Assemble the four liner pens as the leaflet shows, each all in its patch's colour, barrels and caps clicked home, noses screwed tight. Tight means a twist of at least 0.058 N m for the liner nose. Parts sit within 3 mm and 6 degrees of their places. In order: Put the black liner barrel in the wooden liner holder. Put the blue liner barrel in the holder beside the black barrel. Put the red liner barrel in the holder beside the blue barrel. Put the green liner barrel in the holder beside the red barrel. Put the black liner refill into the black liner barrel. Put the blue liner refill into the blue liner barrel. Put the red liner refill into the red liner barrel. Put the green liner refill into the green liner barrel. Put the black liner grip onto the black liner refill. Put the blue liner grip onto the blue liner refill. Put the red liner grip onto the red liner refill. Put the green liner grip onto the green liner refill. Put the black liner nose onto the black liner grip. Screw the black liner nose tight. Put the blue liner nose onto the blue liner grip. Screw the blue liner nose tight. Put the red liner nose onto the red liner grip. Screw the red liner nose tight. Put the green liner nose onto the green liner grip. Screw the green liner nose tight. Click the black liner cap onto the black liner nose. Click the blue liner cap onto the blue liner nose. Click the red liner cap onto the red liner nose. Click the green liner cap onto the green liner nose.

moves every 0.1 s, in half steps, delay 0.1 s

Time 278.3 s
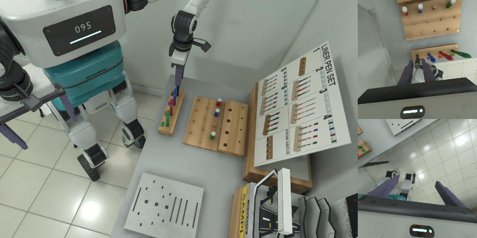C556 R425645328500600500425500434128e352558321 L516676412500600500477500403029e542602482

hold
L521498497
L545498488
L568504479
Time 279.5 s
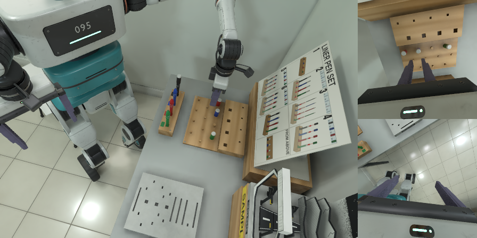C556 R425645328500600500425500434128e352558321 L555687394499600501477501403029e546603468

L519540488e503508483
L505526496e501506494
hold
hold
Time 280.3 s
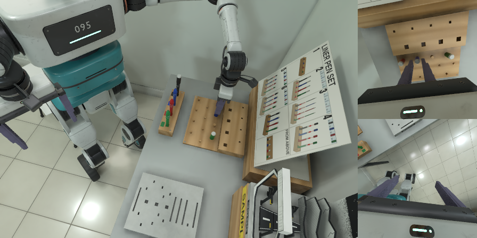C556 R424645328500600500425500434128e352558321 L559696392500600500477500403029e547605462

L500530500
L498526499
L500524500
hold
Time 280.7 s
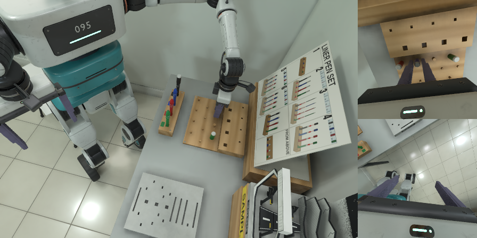C556 R424645328500600500425500434128e352558321 L560702392500600500477500403029e548607461

L500504500
hold
L499500502500500500471
hold
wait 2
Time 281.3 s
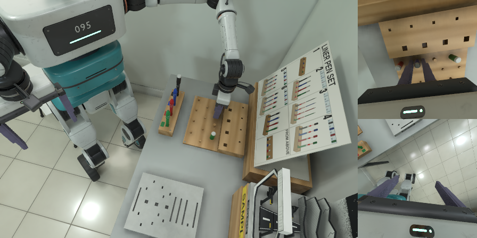C556 R425645328500600500425500434128e352558321 L560703392500600500477500403029e548608461

hold
hold
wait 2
L500478500
L498456499
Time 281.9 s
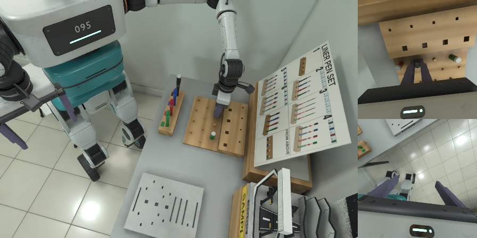C556 R425645328500600500425500434128e352558321 L560703392500600500477500403018e548608461

L486438500
L470432503
L446436507
L424442509e494478520
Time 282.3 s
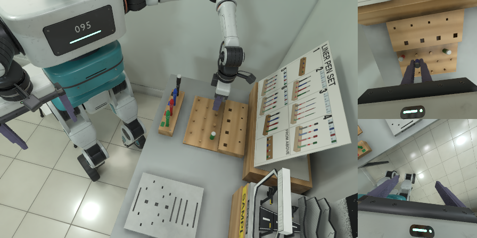C556 R425645328500600500425500434128e352558321 L555689392501600500477500403018e547604465

L415444511e494476513
L414444510e495478511
L414446510e497482505
L413448511e497478501
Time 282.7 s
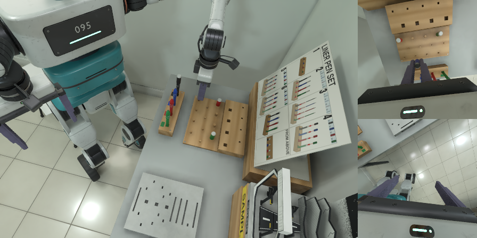C556 R424645328500600500425500434128e352558321 L536676395501600500477500403018e546600469

L413454511
L414464512
L429482512
L449498510
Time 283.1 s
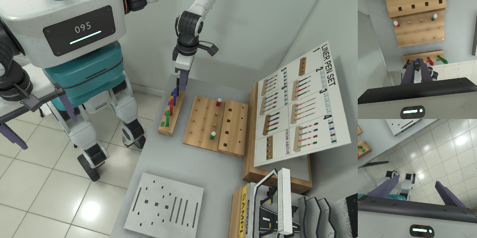C556 R424645328500600500425500434128e352558321 L518667397501600500477500403018e545595467

L472502506
hold
hold
hold
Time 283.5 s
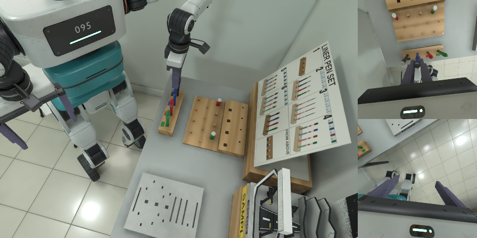C556 R424645328500600500425500434128e352558321 L513667399501600500477500403018e545594466

L498516499
L498530499
L501530498
L500526500
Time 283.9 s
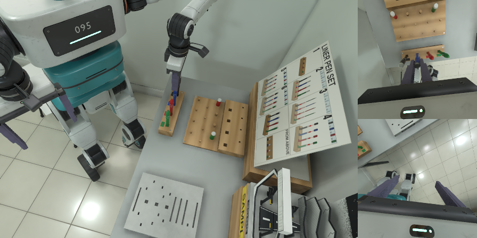C556 R424645328500600500425500434128e352558321 L512671399500600500477500403018e546595465

L500520500
L500516500
L500516500
L500516500e502500501
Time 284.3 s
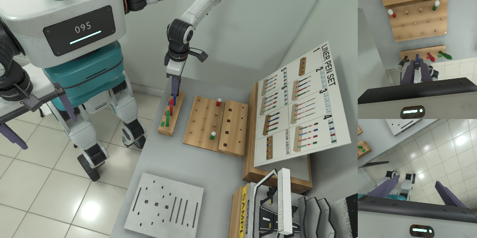C556 R424645328500600500425500434128e352558321 L512675398500600500477500403018e546597465

hold
hold
hold
hold
L502508501499500502511
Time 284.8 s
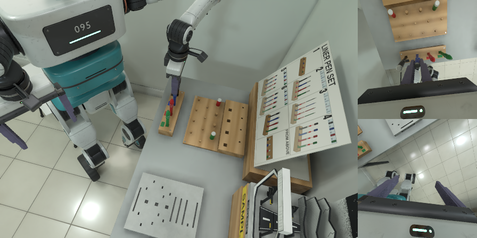C556 R424645328500600500425500434128e352558321 L512675398501600500477500403018e546597464

L502504501
L500502500500500500500
hold
L500502500
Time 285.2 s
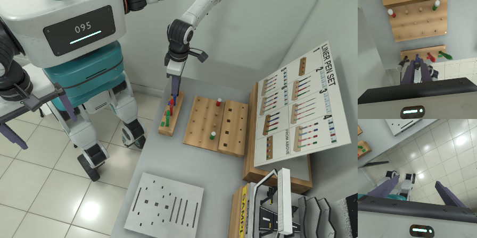C556 R424645328500600500425500434128e352558321 L512675398500600500477500403027e546597465

hold
hold
hold
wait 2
L524498496
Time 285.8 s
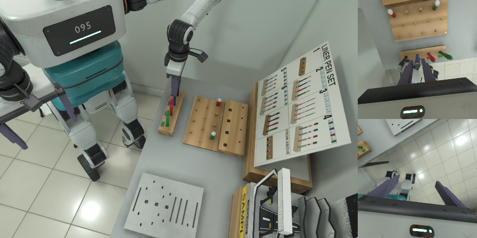C556 R425645328500600500425500434128e352558321 L512675399500600500477500403029e546597465

L550498491
L575506493
L593514499
L599524512
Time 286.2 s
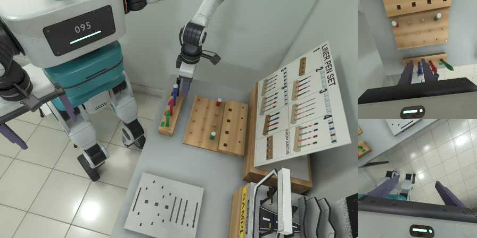C556 R424645328500600500425500434128e352558321 L525676397500600500477500403029e546599468

L597530523
L596532527e491510532
L596532527
L595534526
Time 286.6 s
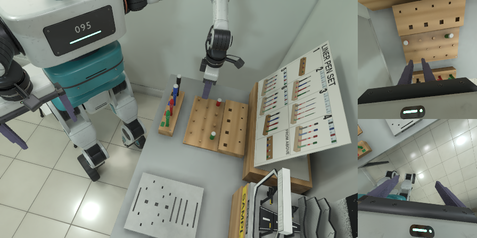C556 R424645328500600500425500434128e352558321 L547683402499600500477500403029e544602475

L587538524
L556542516
L525542506
L507526500
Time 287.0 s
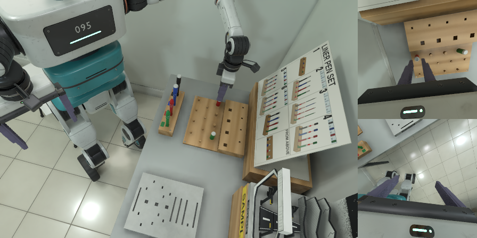C556 R425645328500600500425500434128e352558321 L562692406499600500477500403029e544605477

hold
hold
hold
L500512500
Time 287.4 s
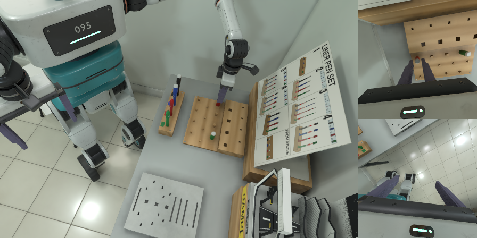C556 R424645328500600500425500434128e352558321 L563694406500600500477500403029e544606476

L502526501
L500532500
L500530500
L500526500
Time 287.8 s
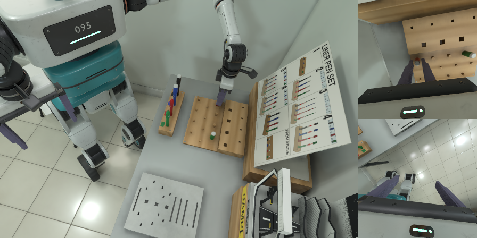C556 R425645328500600500425500434128e352558321 L563699406500600500477500403029e545607475

L500524500
L500514500
hold
hold
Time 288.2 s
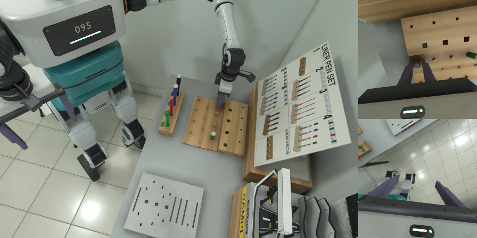C556 R424645328500600500425500434128e352558321 L563703406500600500477500403029e545609474

L500500500500500500471
hold
hold
hold
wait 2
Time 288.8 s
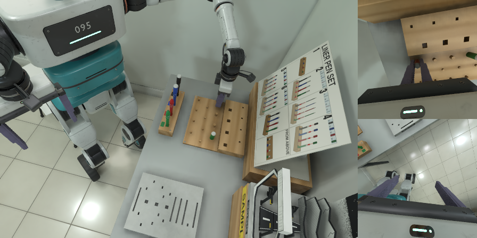C556 R424645328500600500425500434128e352558321 L563703406500600500477500403018e545609474

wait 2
L500478500
L498456499
L487440494e497480505
L472436487e498478503
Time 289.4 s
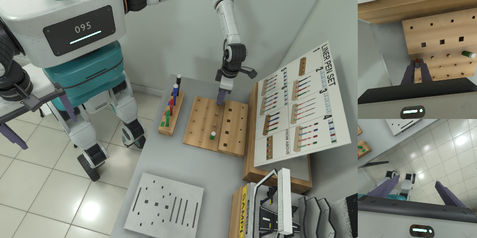C556 R425645328500600500425500434128e352558321 L563697406500600500477500403018e544608476

L450442474e500480496
L429452463
L421456457
L421456457
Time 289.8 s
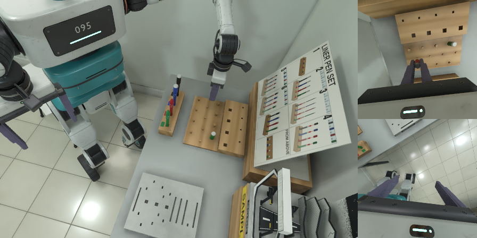C556 R424645328500600500425500434128e352558321 L550684400501600500477500403018e545603474

L419456459
L419456459
L419456459e504466448
L419456459
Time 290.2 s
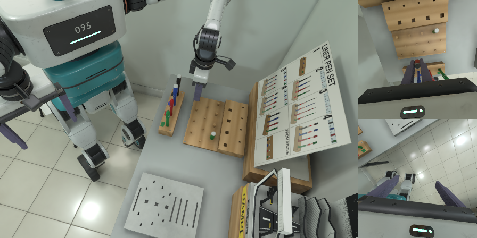C556 R425645328500600500425500434128e352558321 L532674390501600500477500403018e546599465

L417464467
L419472478
L433486491
L451498502
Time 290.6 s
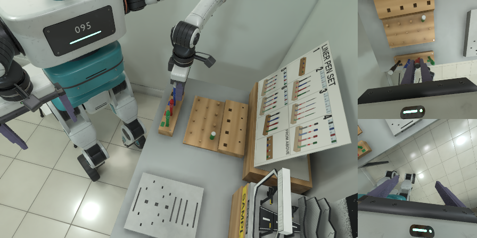C556 R424645328500600500425500434128e352558321 L514667384501600500477500403018e546592452

L475502506
hold
hold
L500500500
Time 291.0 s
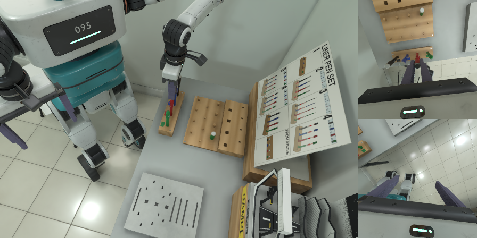C556 R425645328500600500425500434128e352558321 L509667385500600500477500403018e546591450

L500502500
L500516500
L500528500
L500530500
L500526500
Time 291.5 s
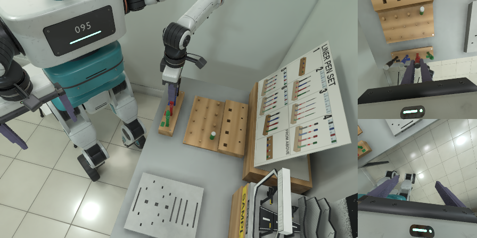C556 R424645328500600500425500434128e352558321 L509670385500600500477500403018e546592450

L500520500e501502498
L500518500
L500516500
L500516500
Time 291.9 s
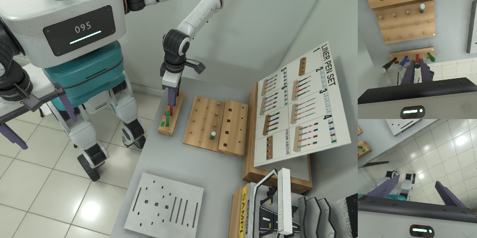C556 R424645328500600500425500434128e352558321 L509675385500600500477500403018e547594449

hold
hold
L502508501500500500511
L502502501
